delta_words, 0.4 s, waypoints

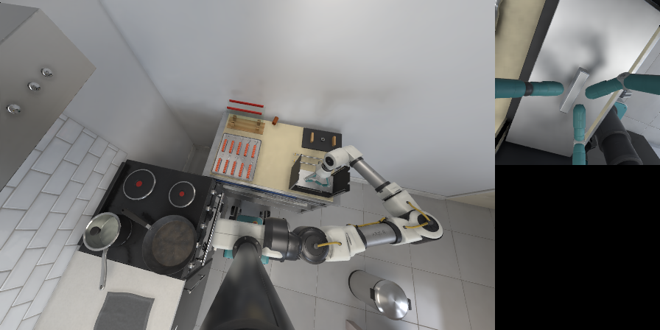R 394 987 274, -2 99 -10, -29 -10 -95, 25, tips 0 -25 168, 14 9 167, -12 9 168. Camera 1043, -1 93 36, 100 1 0

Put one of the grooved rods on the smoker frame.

R right 24 up 4 away 99 tipaway 4 ccw 3 tipright 1 open 1t500505500i501501500m495501500
